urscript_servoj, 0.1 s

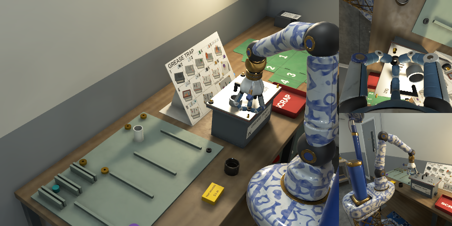R joints 4 5 -26 122 3 53 -21, 366 -162 196, 1 0 -100, 99 -17 1, 16, tips 0 -17 131, 14 8 131, -13 8 131. Torso joints 578. Base. Camera -132 975 1057, 50 -64 -59, -79 -61 -1
servoj([0.0645, 0.0873, -0.4454, 2.1309, 0.0505, 0.9258, -0.3698])
rq_move(226)
set_thumb([0.000, -0.017, 0.131])
set_index([0.014, 0.008, 0.131])
set_middle([-0.013, 0.008, 0.131])
set_torso([0.578])
set_base([0.000, 0.000, 0.0000])

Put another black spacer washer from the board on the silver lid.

servoj([0.0631, 0.0924, -0.4448, 2.1337, 0.0484, 0.9167, -0.3648])
rq_move(252)
set_thumb([0.000, -0.010, 0.127])
set_index([0.006, 0.002, 0.125])
set_middle([-0.004, 0.003, 0.125])
